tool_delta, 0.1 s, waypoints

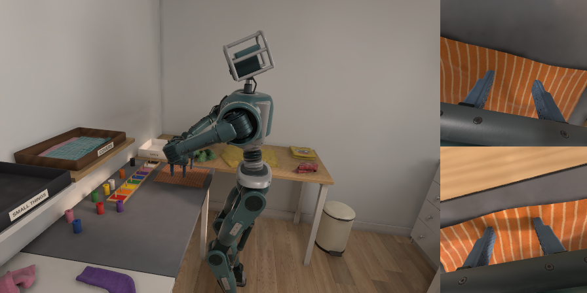R -180 719 1497, -1 100 0, 99 1 -15, 59. L -204 681 1304, 0 100 0, -99 0 15, 59. Base. Camera 732, 2 35 94, 100 -6 0

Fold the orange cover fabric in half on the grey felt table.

R500500502501500500487 L500500500 B500500500
